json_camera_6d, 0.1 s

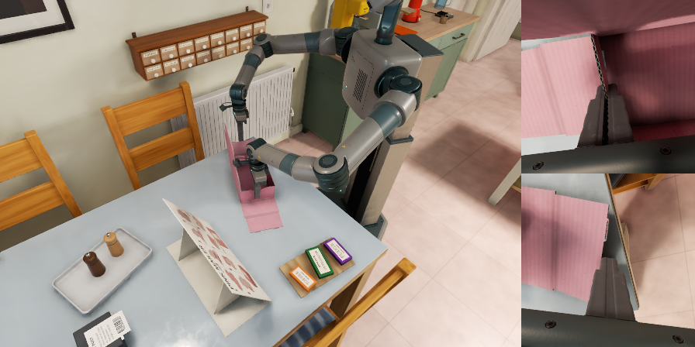R -104 -183 1695, 1 79 61, -24 -59 77, 0. L -16 90 1421, -2 71 70, -24 -68 69, 3. Base. Camera 1100, 2 -71 -70
{"right": {"position": [-0.104, -0.183, 1.695], "rotation": [-0.971, 0.156, -0.182, -0.239, -0.590, 0.771], "gripper": 0.000}, "left": {"position": [-0.016, 0.090, 1.421], "rotation": [-0.970, 0.158, -0.184, -0.242, -0.681, 0.691], "gripper": 0.003}, "base": [0.000, 0.000, 0.000]}

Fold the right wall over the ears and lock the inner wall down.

{"right": {"position": [-0.099, -0.187, 1.662], "rotation": [-0.971, 0.155, -0.183, -0.235, -0.459, 0.857], "gripper": 0.000}, "left": {"position": [-0.016, 0.094, 1.425], "rotation": [-0.971, 0.158, -0.181, -0.240, -0.681, 0.692], "gripper": 0.000}, "base": [0.000, 0.000, 0.000]}
